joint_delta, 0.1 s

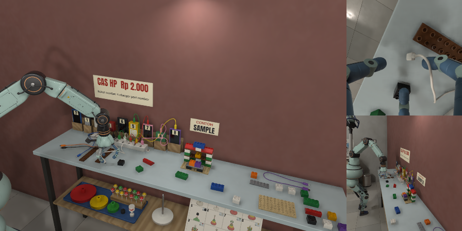R joints 60 47 80 10 48 -55, 279 -521 46, 2 -1 -100, 98 -21 2, 61, tips 0 -39 141, 34 19 141, -34 19 141. Torso joints 282. Base. Camera -843 -1049 829, 91 13 -39, 16 -99 4

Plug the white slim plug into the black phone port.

R516505494501504484501t500500500i500500500m500500500 B500500500
